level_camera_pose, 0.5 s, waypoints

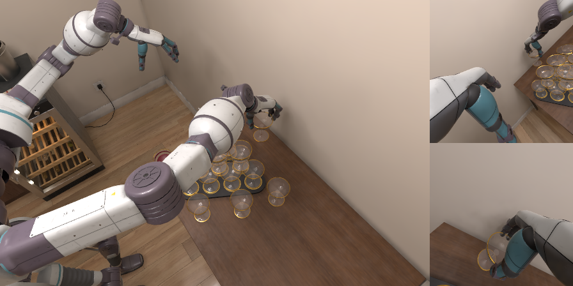R 96 909 746, 1 100 0, 87 -1 49, 78, tips 22 9 153, 30 108 155, 5 107 154. L -306 717 926, 0 100 0, -96 0 -29, 119, tips 21 13 152, 30 -130 154, 6 -130 154. Camera 1123, -9 81 58, 99 11 0
R524727436501600500587499549078t500500500i500500500m500500500 L423679482500600500404500471119t500500500i500500500m500500500

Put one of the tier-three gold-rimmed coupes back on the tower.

R513692434500600500570500571063t501512500i499491500m500496500
